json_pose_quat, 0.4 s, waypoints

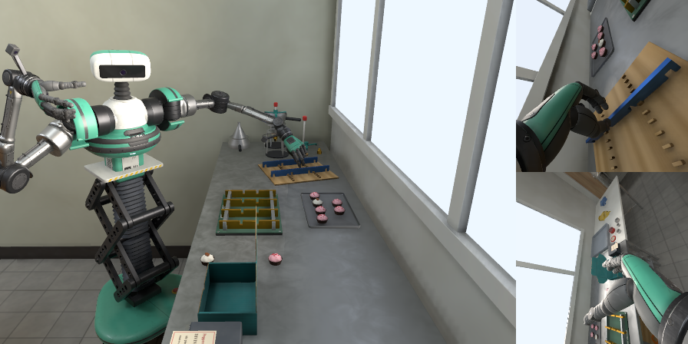R 425 -341 497, 68 73 -4, 66 -63 -40, 96, tips 15 -12 123, 21 106 124, 4 106 125, -13 107 122, -28 104 102. L 474 632 61, 31 29 -90, -84 53 -12, 17, tips 15 -31 124, 24 -63 125, 6 -63 125, -10 -40 66, -22 -39 60. Base. Camera 1518 -777 660, -64 69 -35, 73 68 0
{"right": {"position": [0.425, -0.341, 0.497], "rotation": [0.401, -0.706, -0.149, -0.565], "gripper": 0.096, "thumb": [0.015, -0.012, 0.123], "index": [0.021, 0.106, 0.124], "middle": [0.004, 0.106, 0.125], "ring": [-0.013, 0.107, 0.122], "little": [-0.028, 0.104, 0.102]}, "left": {"position": [0.474, 0.632, 0.061], "rotation": [0.214, -0.484, 0.847, 0.052], "gripper": 0.017, "thumb": [0.015, -0.031, 0.124], "index": [0.024, -0.063, 0.125], "middle": [0.006, -0.063, 0.125], "ring": [-0.010, -0.040, 0.066], "little": [-0.022, -0.039, 0.060]}, "base": [0.000, 0.000, 0.000]}

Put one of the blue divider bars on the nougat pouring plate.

{"left": {"position": [0.475, 0.635, 0.054], "rotation": [0.214, -0.488, 0.845, 0.053], "index": [0.024, -0.062, 0.125], "little": [-0.021, -0.039, 0.059]}}
